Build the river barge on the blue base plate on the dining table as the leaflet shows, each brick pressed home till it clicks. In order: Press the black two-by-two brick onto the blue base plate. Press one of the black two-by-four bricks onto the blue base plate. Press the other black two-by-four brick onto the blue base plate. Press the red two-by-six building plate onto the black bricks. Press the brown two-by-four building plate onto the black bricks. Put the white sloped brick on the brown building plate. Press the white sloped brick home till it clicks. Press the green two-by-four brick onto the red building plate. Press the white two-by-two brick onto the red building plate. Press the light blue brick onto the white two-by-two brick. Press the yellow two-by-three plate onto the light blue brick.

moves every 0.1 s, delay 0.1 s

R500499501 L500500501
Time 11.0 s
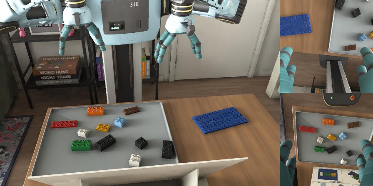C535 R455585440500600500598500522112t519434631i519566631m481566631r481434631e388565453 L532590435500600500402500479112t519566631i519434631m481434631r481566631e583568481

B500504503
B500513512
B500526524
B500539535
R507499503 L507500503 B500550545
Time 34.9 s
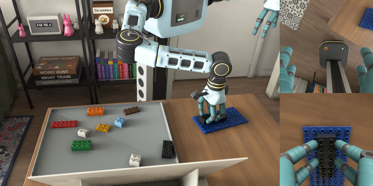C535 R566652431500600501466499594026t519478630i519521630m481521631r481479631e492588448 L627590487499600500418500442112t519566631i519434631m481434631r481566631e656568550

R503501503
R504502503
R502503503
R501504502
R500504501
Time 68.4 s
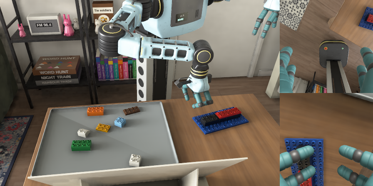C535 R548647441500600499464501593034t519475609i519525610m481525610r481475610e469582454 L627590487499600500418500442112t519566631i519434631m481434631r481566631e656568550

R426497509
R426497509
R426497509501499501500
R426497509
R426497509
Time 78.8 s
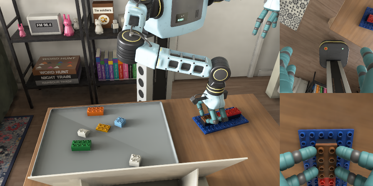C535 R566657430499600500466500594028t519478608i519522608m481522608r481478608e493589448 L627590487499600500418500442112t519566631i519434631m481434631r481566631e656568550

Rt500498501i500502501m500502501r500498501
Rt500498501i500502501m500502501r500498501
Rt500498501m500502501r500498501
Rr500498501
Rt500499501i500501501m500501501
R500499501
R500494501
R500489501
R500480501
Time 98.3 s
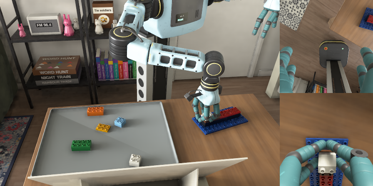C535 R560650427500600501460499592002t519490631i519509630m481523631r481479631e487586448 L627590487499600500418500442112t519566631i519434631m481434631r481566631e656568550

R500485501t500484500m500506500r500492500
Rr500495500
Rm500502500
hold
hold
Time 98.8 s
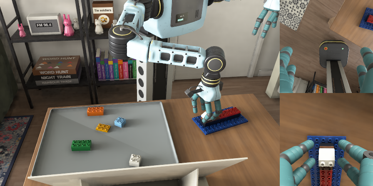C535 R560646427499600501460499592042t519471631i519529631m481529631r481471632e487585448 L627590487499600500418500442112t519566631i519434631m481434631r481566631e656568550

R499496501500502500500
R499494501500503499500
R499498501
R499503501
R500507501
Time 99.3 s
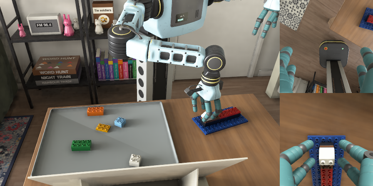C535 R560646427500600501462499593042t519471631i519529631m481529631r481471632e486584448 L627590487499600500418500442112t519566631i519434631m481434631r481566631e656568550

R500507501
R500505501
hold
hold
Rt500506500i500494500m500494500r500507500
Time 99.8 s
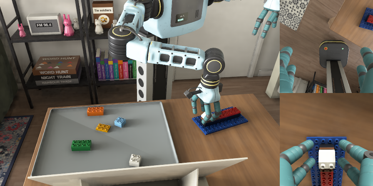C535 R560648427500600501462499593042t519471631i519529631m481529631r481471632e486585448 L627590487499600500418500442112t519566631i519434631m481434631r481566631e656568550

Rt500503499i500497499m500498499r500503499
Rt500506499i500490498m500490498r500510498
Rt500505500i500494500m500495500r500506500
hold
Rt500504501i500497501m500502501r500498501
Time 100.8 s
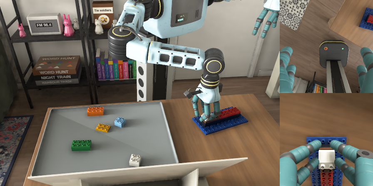C535 R560648427500600501462499593002t519489628i519507627m481522631r481480631e486585448 L627590487499600500418500442112t519566631i519434631m481434631r481566631e656568550

Rt500505498i500492496r500523491
Rt500499501i500500501m500482495r500518494
Rt500492504i500513506m500495500r500503500
R500498501t500492504m500494500r500504500
R500495501m500493500r500505500
R500493501m500491499r500507499
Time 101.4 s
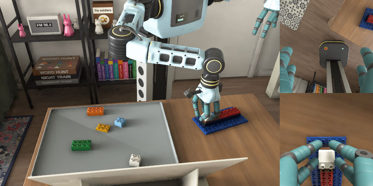C535 R560647427500600501462499593014t519484631i519514631m481522632r481478632e486585448 L627590487499600500418500442112t519566631i519434631m481434631r481566631e656568550

R500493501m500491498r500508498
Rm500490498r500509498
Ri500501500m500489497r500511497
hold
Rm500488496r500512496
Rm500487496r500513496
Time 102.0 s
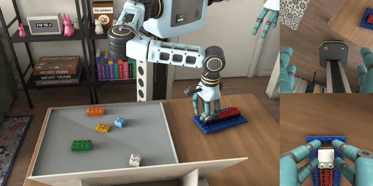C535 R560646427500600501462499593017t519483631i519517631m481521633r481478632e486585448 L627590487499600500418500442112t519566631i519434631m481434631r481566631e656568550

Rt500505500i500495500m500491497r500509497
R500499502499500501500m500495498r500505498
R501500502t500506500i500495500r500504499
R501501502t500506500i500495500m500496499r500504499
R501503501t500505500i500495500m500497499r500503499
R501504501t500506500i500495500
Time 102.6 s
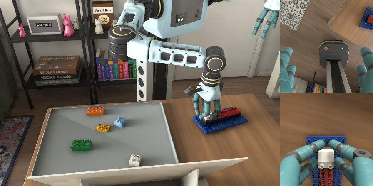C535 R560646427499600500462500593002t519492631i519510631m481522632r481477632e487585448 L627590487499600500418500442112t519566631i519434631m481434631r481566631e656568550

R500504501i500495500
R500503501t500502499i500498499m500494498r500506498
Rt500505497i500492496m500487496r500513496
Ri500491495r500513496
Rt500502499i500496498m500492498r500508498
Rr500508498
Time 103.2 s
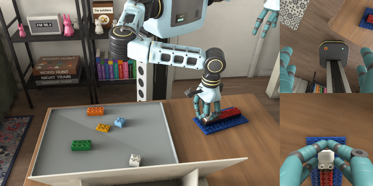C535 R560648427499600500462500593000t519494631i519507631m481521632r481478632e487585448 L627590487499600500418500442112t519566631i519434631m481434631r481566631e656568550

hold
hold
hold
hold
R499500501
Rt500501499i500497499
hold
hold
Ri500497498
Rt500502499
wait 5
R500503501501499500500
R500506501501498500500
R500508501
R500509501
R500507501
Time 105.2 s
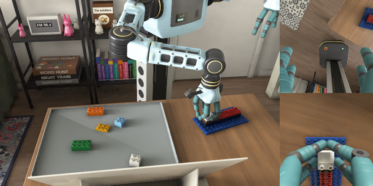C535 R560649427500600501461499592000t519494630i519507630m481521632r481478632e487586448 L627590487499600500418500442112t519566631i519434631m481434631r481566631e656568550

R500505501
hold
hold
hold
hold
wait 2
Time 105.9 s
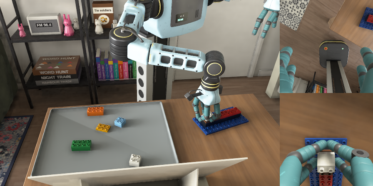C535 R560650427500600501461499592000t519494630i519507630m481521632r481478632e487586448 L627590487499600500418500442112t519566631i519434631m481434631r481566631e656568550

R500500501i500497499
R500497501t500496500i500503500m500496498r500504498
R500491501t500485501i500514501m500503499r500498499
R500485501t500478501i500521501m500507499r500494499
R500485501m500508500r500494500
Rt500489500i500512500m500506500r500495500
Rm500503500
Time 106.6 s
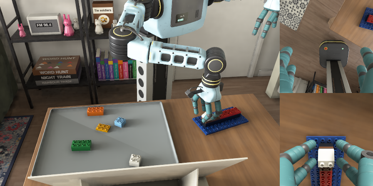C535 R560646427500600501461499592038t519472631i519527631m481528631r481472631e487585448 L627590487499600500418500442112t519566631i519434631m481434631r481566631e656568550

hold
hold
hold
R499497501500501500500
R499495500
R499499500500502500500
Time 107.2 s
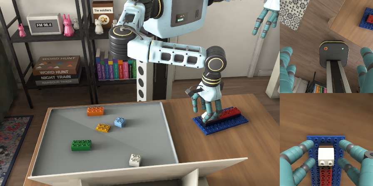C535 R560645427499600501461499592042t519471631i519529631m481529631r481471631e487585448 L627590487499600500418500442112t519566631i519434631m481434631r481566631e656568550

R500504500
R500507501
R500507501
hold
hold
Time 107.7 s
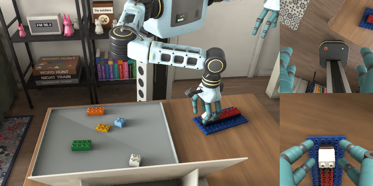C535 R560647427499600501463499593042t519471631i519529631m481529631r481471631e487585448 L627590487499600500418500442112t519566631i519434631m481434631r481566631e656568550

hold
Rt500506500i500494500m500494500r500506500
Rt500512500i500488500m500488500r500512500
Rt500507500i500494500m500494500r500506500
Rt500505498i500493498m500492498r500507498
Rt500506497i500488496m500487496r500513496
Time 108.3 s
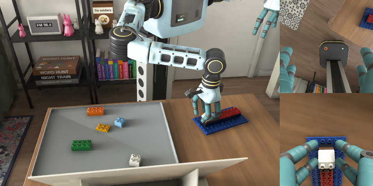C535 R560648427499600501463499593025t519480631i519521631m481523631r481477631e487585448 L627590487499600500418500442112t519566631i519434631m481434631r481566631e656568550

Rt500511495i500481492m500479492r500520492
Rr500520492
Rt500506498i500490496
Rt500502500i500497499
Rr500519493
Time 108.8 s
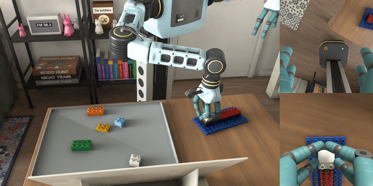C535 R560648427499600501463499593000t519490627i519504625m481521631r481479630e487585448 L627590487499600500418500442112t519566631i519434631m481434631r481566631e656568550

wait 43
R500496501
R500492501
hold
hold
hold
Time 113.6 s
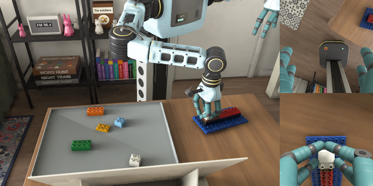C535 R560646427499600501463499593000t519490627i519504625m481521631r481479630e487585448 L627590487499600500418500442112t519566631i519434631m481434631r481566631e656568550

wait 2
R500500502499501499500t500498501i500503502m500484495r500515495
R500501503499502499500t500499500i500500501m500481493r500518493
R500503503t500501500i500499500r500519493
R500504503i500498499m500480492
R500504502
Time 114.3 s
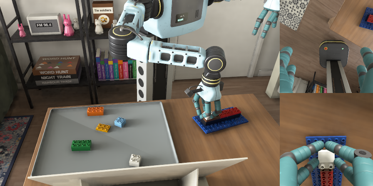C535 R560647427500600500464500593000t519490627i519505626m481521631r481479630e486585448 L627590487499600500418500442112t519566631i519434631m481434631r481566631e656568550

R500504502
R500503501
Rt500500499
hold
hold
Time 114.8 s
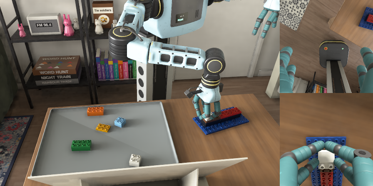C535 R560648428500600500464500593000t519490627i519504625m481521631r481479630e487586448 L627590487499600500418500442112t519566631i519434631m481434631r481566631e656568550

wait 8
R500503501t500506498i500492496m500473488r500527488
R500505501500500501500t500507497i500490494m500471486r500529486
R500507501t500507497m500470486
R500509501t500501500i500499499m500479491r500521492
Rt500494502i500508503m500488496r500512496
Rt500488504i500517506m500498500r500502500
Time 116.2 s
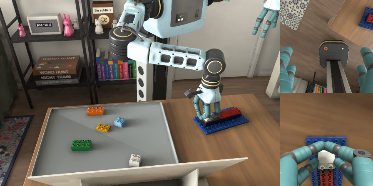C535 R560649428500600500464500593000t519491627i519503624m481521630r481479630e487586448 L627590487499600500418500442112t519566631i519434631m481434631r481566631e656568550

hold
Rt500501500i500499500m500486496r500514496
Rt500513495i500482492m500474489r500526489
R499500501t500517493i500476488m500469486r500530486
Rm500470486
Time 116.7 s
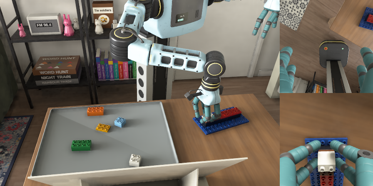C535 R560650428500600501464499593000t519489627i519506626m481521630r481479630e487587448 L627591487499600500418500442112t519566631i519434631m481434631r481566631e656568550

Rt500506497i500491495
Rt500499500i500501500m500479492r500521492
Rt500496501i500505502m500484494r500516494
R500499501t500491503i500511504m500490497r500510497
R500496501t500485504i500519506m500501500r500499500
R500490501t500483504i500523506m500507501r500493501
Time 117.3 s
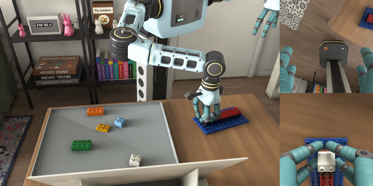C535 R560650428499600501464499593013t519483629i519512627m481522631r481478630e487587448 L627590487499600500418500442112t519566631i519434631m481434631r481566631e656568550

R500484501m500508501r500492501e501493499
Rm500508500r500493500e501493499
R499491501i500504500m500504500r500496500
Rm500501500r500499500
hold
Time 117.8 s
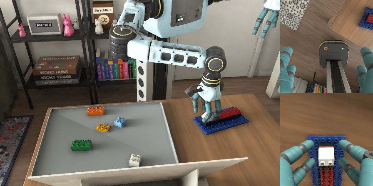C535 R560646428500600500464499593042t519471631i519529631m481530631r481470631e487584448 L627590487499600500418500442112t519566631i519434631m481434631r481566631e656568550

R500499501
hold
R498498501i500501500
R491493499500501500500
R481488496500502500500
R465487492500504500500
R450489488500505500500
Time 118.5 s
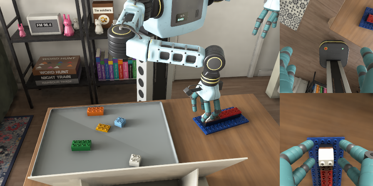C535 R557644427499600501465499594042t519471631i519530631m481529631r481471631e483583449 L627591487499600500418500442112t519566631i519434631m481434631r481566631e656568550

R437492485500505500500
R430494484500505500500
R427495484500505500500
R427495484500506500500
R427495483500506501500
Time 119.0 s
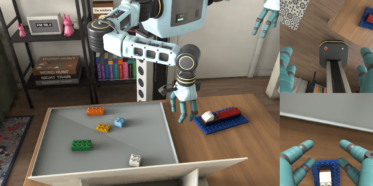C535 R533642421500600500472500596042t519471631i519530631m481529631r481471631e463580457 L627590487499600500418500442112t519566631i519434631m481434631r481566631e656568550

R427494483500506501500
R427495483500506501500
R426494483500506501500
R426494483500506500500
R427494483500506500500
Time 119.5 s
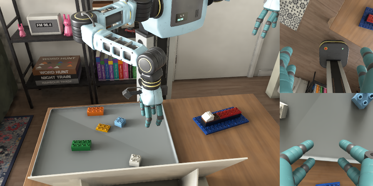C535 R505640413500600501479499598042t519471631i519530631m481529631r481471631e450577468 L627590487499600500418500442112t519566631i519434631m481434631r481566631e656568550

R427495483500505501500
R427495484500505501500
R426495484499505501500
R427494484499506501500
R427495483499506501500e494500507
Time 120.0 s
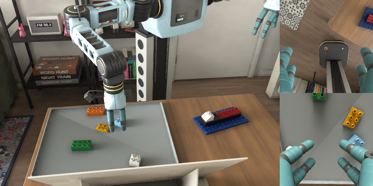C535 R477638406501600501486499599042t519471631i519530631m481529631r481471631e444575476 L627590487499600500418500442112t519566631i519434631m481434631r481566631e656568550

R430498484499506501500e498502502
R441511487499505501500e501504498
R456524491499505501500
R474532495499504501500
R488531498499503501500
